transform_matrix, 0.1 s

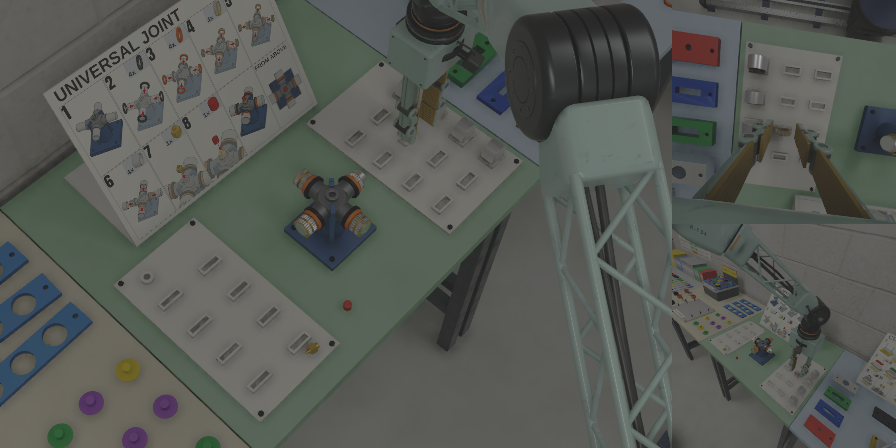R 824 -593 69, 0 0 -100, 0 100 0, 44. Base. Camera 293 255 1359, 33 -40 -86, -74 -68 3
matrix: -1.000 -0.002 -0.002 0.824 -0.002 1.000 0.001 -0.593 0.002 0.001 -1.000 0.069; gripper: 0.044
base: 0.000 0.000 0.000

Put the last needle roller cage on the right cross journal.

matrix: -1.000 -0.001 -0.001 0.824 -0.001 1.000 0.000 -0.593 0.001 0.000 -1.000 0.064
